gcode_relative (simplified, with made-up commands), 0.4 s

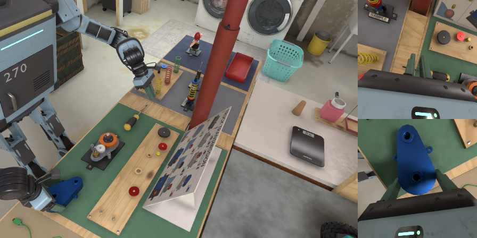R 413 -290 26, 11 32 -94, 95 -31 1, 87. L 491 285 116, 51 2 -86, 6 -100 1, 12. Base. Camera 841 -521 884, -17 68 -71, 91 39 16

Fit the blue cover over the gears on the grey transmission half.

T1 G91 G1 X0.1 Y5.0 Z18.1 A-0.3 B1.0 C-3.0 S75.0
